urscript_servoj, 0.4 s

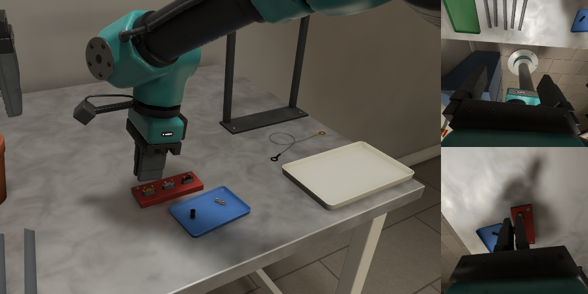R joints -23 66 64 -11 56 -66, 745 54 66, -2 17 -99, 99 10 0, 7. L joints -12 20 105 -22 61 24, 561 255 291, 0 0 -100, 0 -100 0, 94. Camera 226 173 423, 78 -37 -51, -40 -91 4
servoj([-0.3990, 1.1438, 1.1216, -0.1899, 0.9735, -1.1540]) # right
rq_move(235) # right
servoj([-0.2131, 0.3454, 1.8367, -0.3923, 1.0699, 0.4223]) # left
rq_move(0) # left

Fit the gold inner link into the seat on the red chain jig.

servoj([-0.4046, 1.1836, 1.0543, -0.1873, 0.9983, -1.1638]) # right
rq_move(254) # right
servoj([-0.2129, 0.3454, 1.8364, -0.3914, 1.0701, 0.4216]) # left
